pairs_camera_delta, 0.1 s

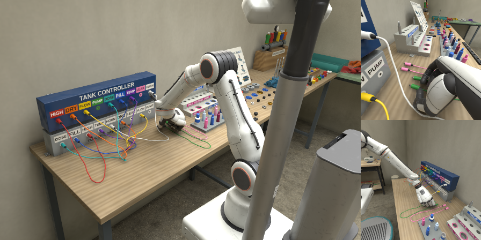R -80 35 1521, -39 56 73, 75 -27 60, 7, tips 24 46 154, 25 88 156, 9 62 105, -14 57 94, -31 56 84. Base. Camera 746, 6 -88 -46

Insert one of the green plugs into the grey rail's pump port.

position x=-4 y=+5 z=+5 rotation rx=+0.0 ry=+0.1 rz=+0.1 grip=-1 thumb thumb_x=+0 thumb_y=+0 thumb_z=+0 index index_x=+0 index_y=+0 index_z=+0 middle middle_x=+0 middle_y=+0 middle_z=+0 ring ring_x=+0 ring_y=+0 ring_z=+0 little little_x=+0 little_y=+0 little_z=+0 | base forward=+0 left=+0 turn_left=+0.0
